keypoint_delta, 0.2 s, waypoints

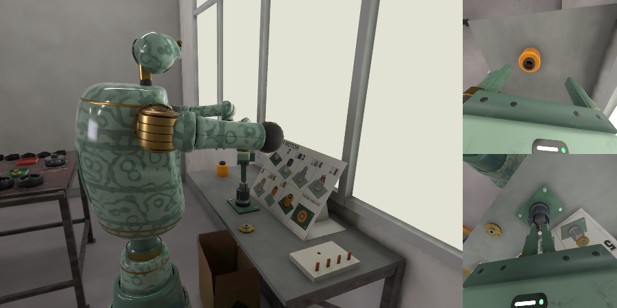R 56 414 1077, 0 100 -1, 13 1 99, 9. L -18 384 1467, 0 100 0, 100 0 8, 110. Base. Camera 1404, 0 28 96, 100 -1 0

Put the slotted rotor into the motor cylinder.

R498513499502501510500501491 L500500500 B500500500
